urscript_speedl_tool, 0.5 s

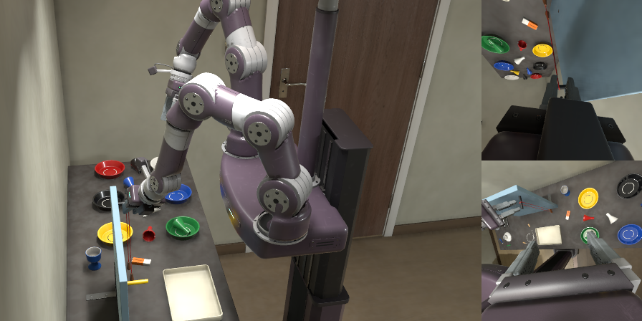R -172 813 1594, -24 90 -37, -28 30 91, 94. L -249 956 1317, -49 74 46, -85 -29 -44, 19. Camera 1281, 3 51 86, 100 -6 0

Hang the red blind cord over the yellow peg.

speedl(in_tool([0.000, 0.000, 0.000, 0.00, 0.00, 0.00]), a=5) # right
rq_move(0) # right
speedl(in_tool([-0.001, -0.014, 0.046, 0.00, 0.00, 0.00]), a=5) # left
rq_move(204) # left
